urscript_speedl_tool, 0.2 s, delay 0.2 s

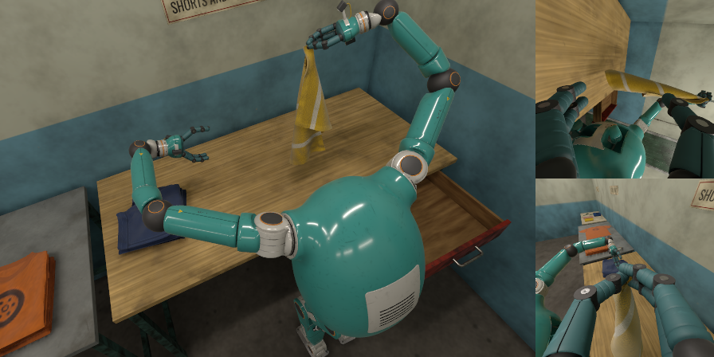R 105 432 962, -95 32 -8, -8 0 100, 0, tips 0 -2 145, 12 0 145, -12 9 148. L -302 742 884, 84 31 45, 25 -95 19, 105, tips 0 62 145, 12 -61 147, -12 -61 147. Base. Camera 1871, -6 73 68, 100 8 0

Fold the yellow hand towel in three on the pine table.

speedl(in_tool([0.000, 0.000, 0.000, 0.00, 0.00, 0.00]), a=5) # right
rq_move(255) # right
set_thumb([0.000, 0.000, 0.000]) # right
set_index([0.000, 0.000, 0.000]) # right
set_middle([0.000, 0.000, 0.000]) # right
speedl(in_tool([0.000, 0.000, 0.000, 0.00, 0.00, 0.00]), a=5) # left
rq_move(40) # left
set_thumb([0.000, 0.000, 0.000]) # left
set_index([0.000, 0.000, 0.000]) # left
set_middle([0.000, 0.000, 0.000]) # left
set_base([0.000, 0.000, 0.00])
